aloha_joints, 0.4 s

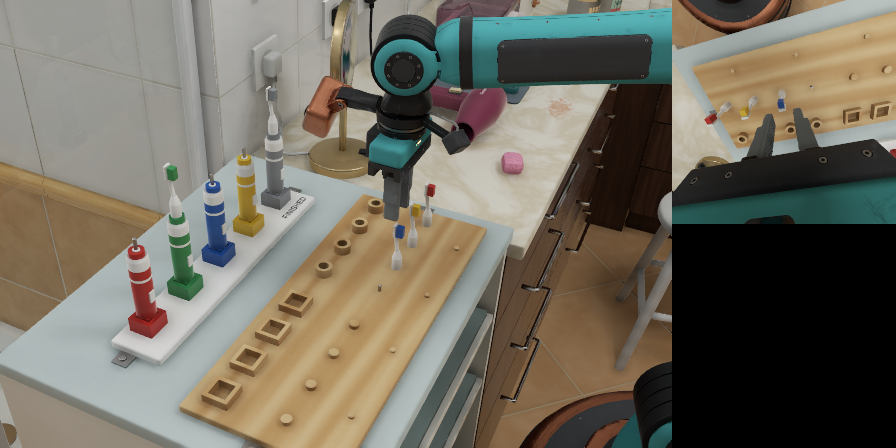R joints -29 -12 109 0 83 17, 477 232 112, 0 0 -100, -21 98 0, 27. Camera -32 1012 735, 51 -64 -58, -78 -63 1
[-0.508, -0.204, 1.898, 0.002, 1.443, 0.295, 0.24]

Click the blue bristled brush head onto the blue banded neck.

[-0.505, -0.212, 1.928, 0.000, 1.423, 0.293, 0.24]
